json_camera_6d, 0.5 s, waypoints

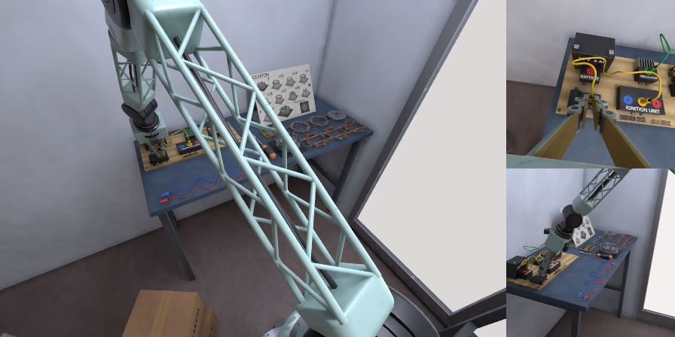R -451 -86 1071, -18 38 91, 89 -33 32, 11. Base. Camera 744, 0 -73 -68
{"arm": {"position": [-0.451, -0.086, 1.071], "rotation": [-0.416, -0.864, 0.282, 0.891, -0.326, 0.316], "gripper": 0.011}, "base": [0.000, 0.000, 0.000]}

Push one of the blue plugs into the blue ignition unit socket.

{"arm": {"position": [-0.450, -0.087, 1.069], "rotation": [-0.413, -0.868, 0.276, 0.891, -0.323, 0.318], "gripper": 0.026}, "base": [0.000, 0.000, 0.000]}
